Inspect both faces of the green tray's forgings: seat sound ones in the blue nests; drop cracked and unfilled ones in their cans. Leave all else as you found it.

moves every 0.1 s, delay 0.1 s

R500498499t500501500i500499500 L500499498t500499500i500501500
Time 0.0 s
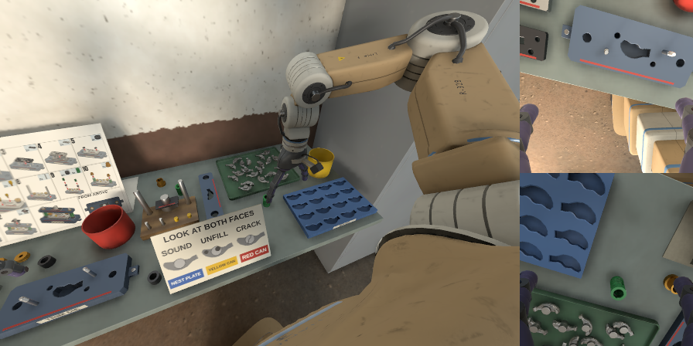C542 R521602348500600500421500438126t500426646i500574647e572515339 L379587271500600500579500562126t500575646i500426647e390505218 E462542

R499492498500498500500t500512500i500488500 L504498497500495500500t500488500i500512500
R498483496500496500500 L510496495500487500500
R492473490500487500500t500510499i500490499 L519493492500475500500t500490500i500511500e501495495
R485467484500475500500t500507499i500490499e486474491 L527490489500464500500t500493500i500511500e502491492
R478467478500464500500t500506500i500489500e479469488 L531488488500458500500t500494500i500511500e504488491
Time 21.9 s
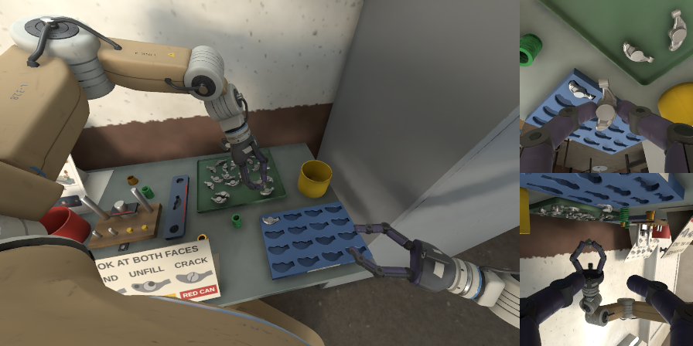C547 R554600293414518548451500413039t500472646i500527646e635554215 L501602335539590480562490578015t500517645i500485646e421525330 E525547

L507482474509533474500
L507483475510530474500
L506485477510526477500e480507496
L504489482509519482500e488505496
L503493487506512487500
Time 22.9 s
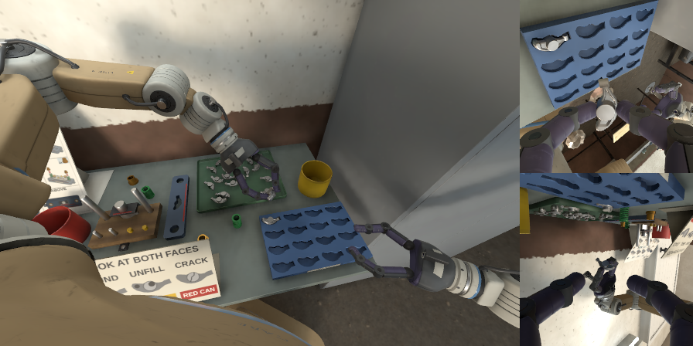C547 R554600293414518548451500413039t500472646i500527646e635554215 L506593320564569466577441524015t500517645i500485646e409530327 E525547

hold
L500502497505504501500
L501505495511509502500
L502509493517516503500
L502513491523522505500
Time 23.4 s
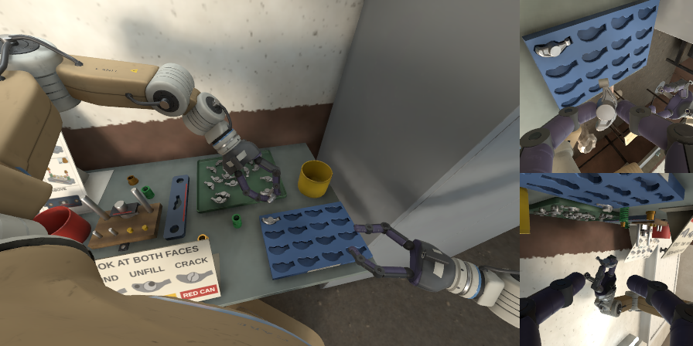C547 R554600293414518548451500413039t500472646i500527646e635554215 L507595319558575468580441506015t500517645i500485646e413527328 E525547

L503516490526526507500
L504518489527530508500
L504520488526533510500e553477502
L503519489524534511500
L503519489521534512500
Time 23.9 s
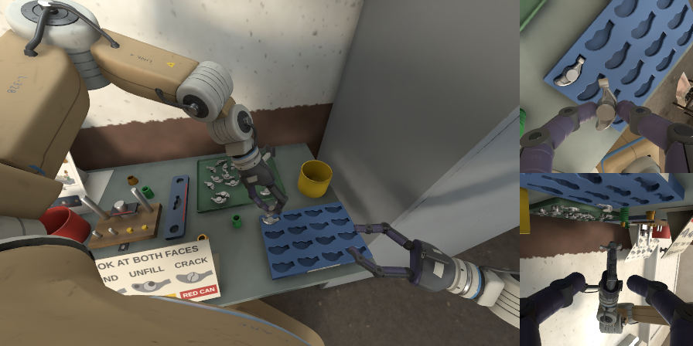C547 R554600293414518548451500413039t500472646i500527646e635554215 L508606314531594482572465441015t500517645i500485646e436517329 E525547

L504520489519535513500
L503519489516533513500
L503517490513530512500
L501514492508523510500
L500511495505516508500
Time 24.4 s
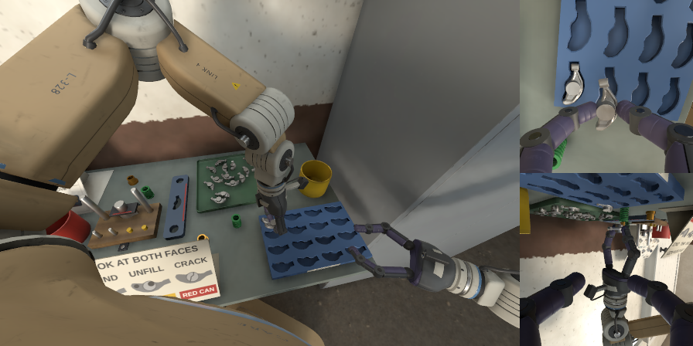C547 R554600293414517548451500413039t500472646i500527646e635554215 L509616310504600498532497405015t500517645i500485646e463514323 E525547

L500505497503508504500
L499501499
hold
hold
L499503499
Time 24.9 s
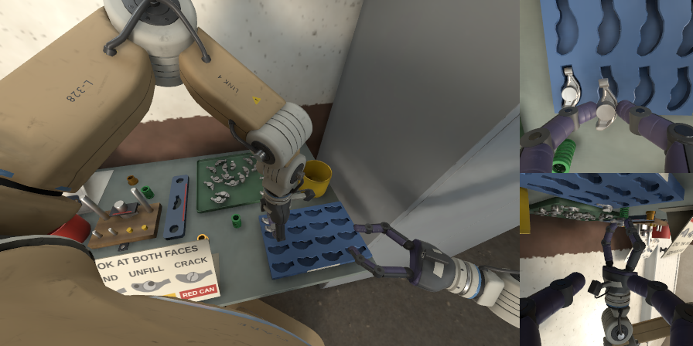C547 R554600293414518548451500413039t500472646i500527646e635554215 L509617309500600500526500403015t500517645i500485646e467514321 E525547

L500507499500501499500
L500510499
L499511499
L499510499
L499508499t500492497i500511496
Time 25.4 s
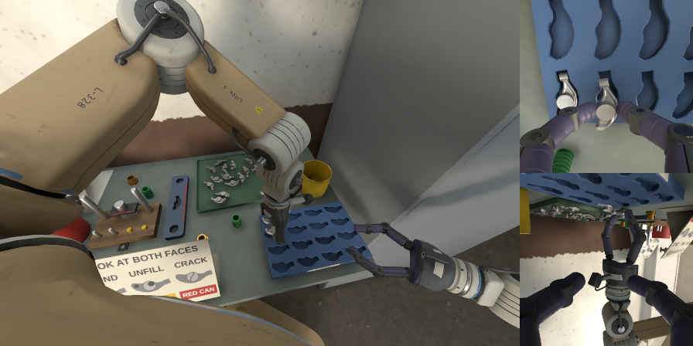C547 R554600293414518548451500413039t500472646i500527646e635554215 L510623309500600500525500403015t500517645i500485646e469518322 E525547

L499504500t500497499i500504499
L499501500500500500500t500501500i500499500
Lt500503500i500497500
Lt500503500
hold
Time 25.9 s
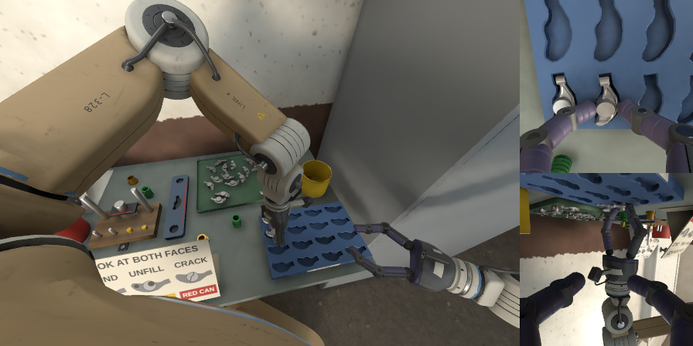C547 R554600293414518548451500413039t500472646i500527646e635554215 L510624309500600500525500403022t500520645i500482646e469520322 E525547

Li500497500
Li500497500
L498491500500498500500t500501500
L497484502500495500500t500503500i500497500
L493482509500485500500
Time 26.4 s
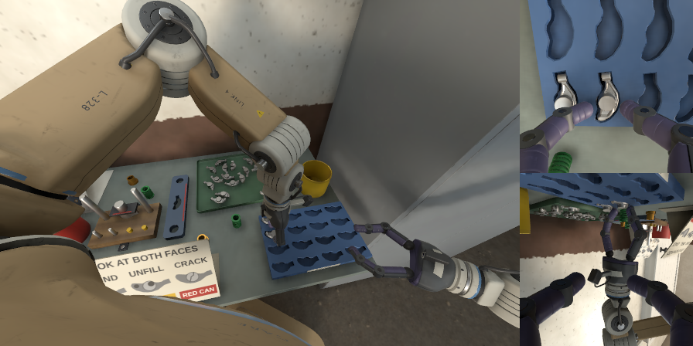C547 R554600293414518548451500413039t500472646i500527646e635554215 L510621310500600500528500404026t500522645i500479646e468517322 E525547

L489486517500474500500e484493505
L485489526500461500500i500499500e479496508
L483491531500454500500
L482493533500450500500
L481494533500449500500
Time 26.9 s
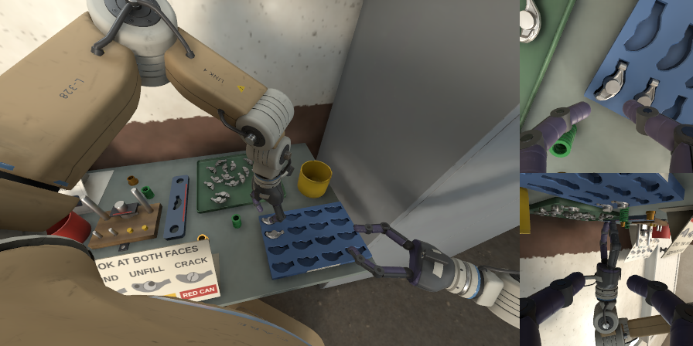C547 R554601293414518548451500413039t500472646i500527646e635555215 L503616323500600500582500443030t500524645i500477646e457516326 E525547

L481495533500449500500
L481496533500449500500
L481497533500449501500
L481498533501449501500t500500501
L482498533501449500500
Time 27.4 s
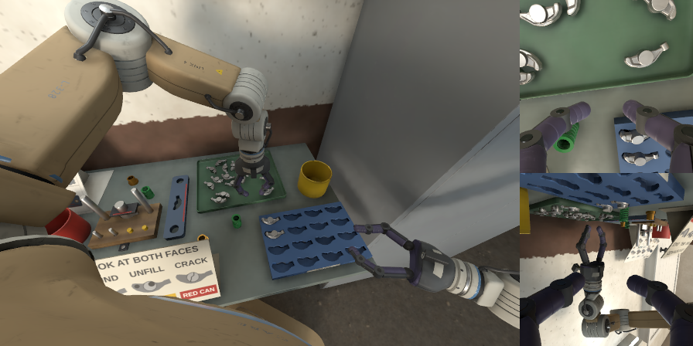C547 R554601293414518548451500413039t500472646i500527646e635555215 L493615342500600500592500539030t500524646i500477646e446521330 E525547

L482499532501450500500e490508503
L481499533500450500500e494507502
L481499534500449501500
L481499533501448500500
L482500532501449500500
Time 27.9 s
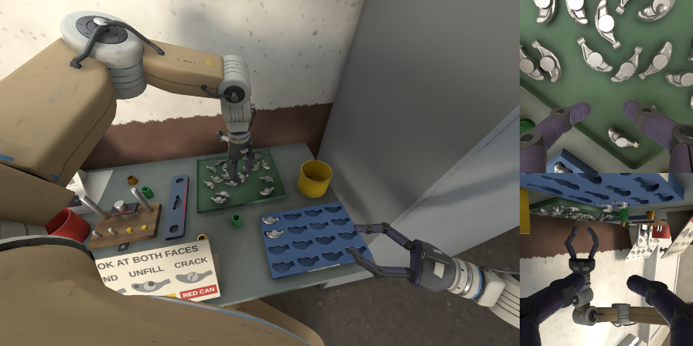C547 R554600293414518548451500413039t500472646i500527646e635554215 L484615357500600499535501594030t500524646i500477646e441525331 E525547

L482501533501449500500
L482502533500449500500
L483503531500452500500
L484504528501456501500
L487505521501466501500
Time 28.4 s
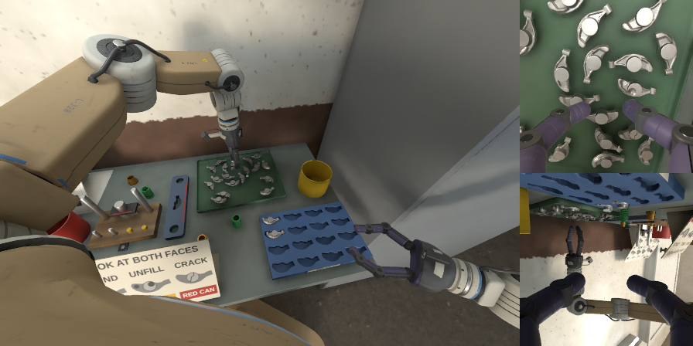C547 R554600293414518548451500413039t500472646i500527646e635554215 L476617374500600499451501587030t500524646i500477646e445532332 E525547

L492505514501477500500
L495503507501488500500
hold
L499499498
hold
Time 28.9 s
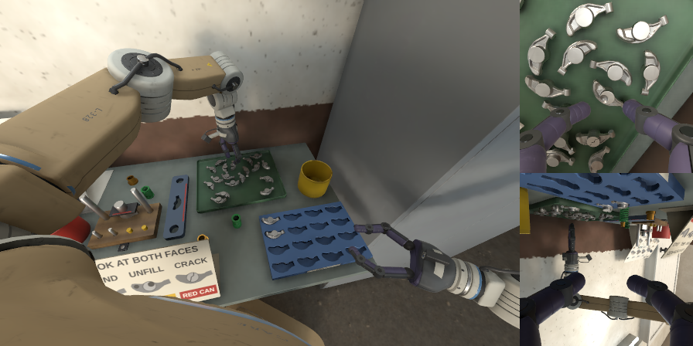C547 R554600293414518548451500413039t500472646i500527646e635554215 L473618378500600500434500575030t500524646i500477646e449535332 E525547

hold
hold
L499499497
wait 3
L499506496
L499514496
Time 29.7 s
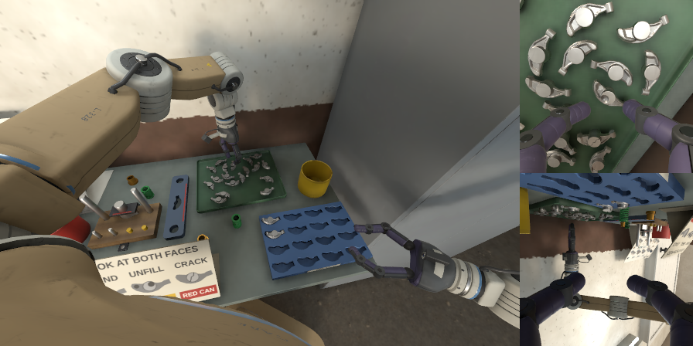C547 R554600293414518548451500413039t500472646i500527646e635554215 L474619378500600500434500575030t500524646i500477646e448535332 E525547

L499517497
L499514498
L499510498
L499507498t500494500i500504500
L499504498
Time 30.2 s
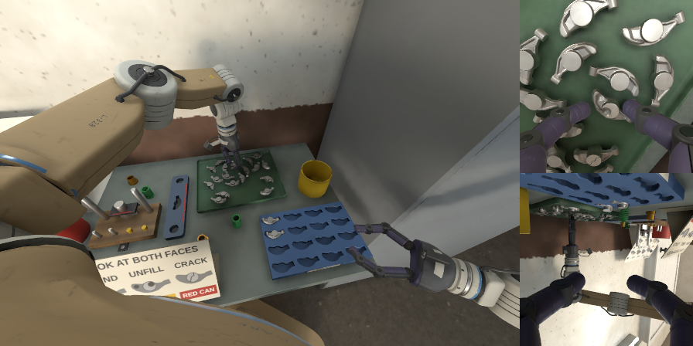C547 R554600293414518548451500413039t500472646i500527646e635554215 L474626378500600500434500575030t500524646i500477646e449540332 E525547

L499502497t500494500i500504500
Lt500494500i500505500
Lt500498499i500501500
Lt500495498i500507498
Lt500492496i500513495
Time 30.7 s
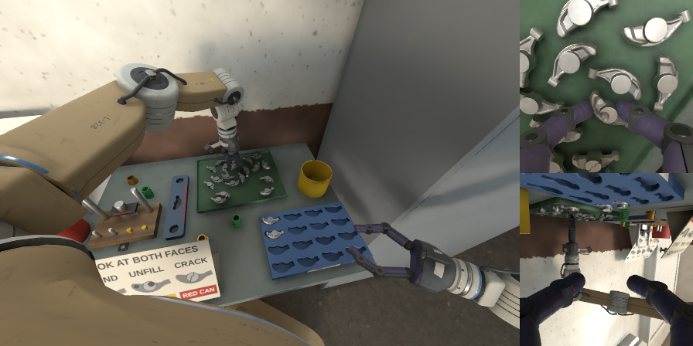C547 R554600293414518548451500413039t500472646i500527646e635554215 L474627377500600500434500575020t500517646i500480647e449540332 E525547

L498497498t500489495i500517493
L498490498i500516494
L500481498t500489496i500516494
L504475495498500498500
L509473491494500495500e510484498
